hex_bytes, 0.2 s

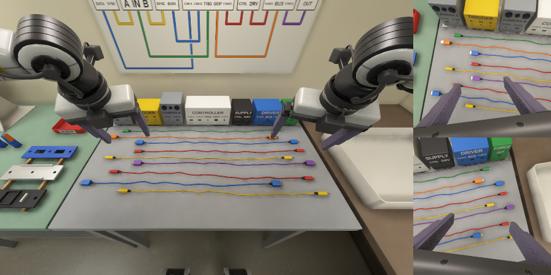R 257 319 283, 11 95 30, 94 -1 -33, 122. L -225 319 298, -9 95 30, 96 0 26, 94. Base. Head 0 48. Camera 498, 0 74 67, 100 0 0

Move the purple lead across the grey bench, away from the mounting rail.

81686187378E81E8F94AD7EF7F686887482170082E800800800800800
